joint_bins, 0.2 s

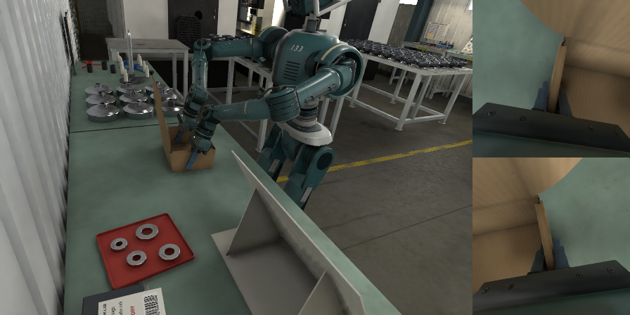R joints 82 30 -112 98 51 -65 86, 511 -138 877, 42 -9 -90, -6 -100 7, 13. L joints 80 23 -109 91 52 -64 78, 527 84 878, 43 3 -90, -8 -99 -8, 13. Torso joints 465. Base. Camera 810 991 1454, -41 -77 -49, -90 42 9

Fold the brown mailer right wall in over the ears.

128 129 128 130 126 129 128 24 128 128 128 128 128 128 128 24 128 128 128 128
